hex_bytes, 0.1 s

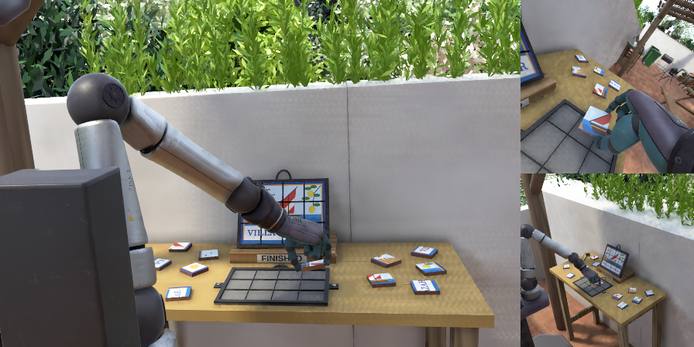R 93 430 1065, 17 97 18, 99 -17 -2, 32, tips 16 13 125, 15 76 125, 6 45 63, -10 42 56, -22 41 51. Base. Camera 500, -1 20 98, 100 6 0

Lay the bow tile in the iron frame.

83B7A480785A81A688D17800800800800800800800800800800800800800800800800800800
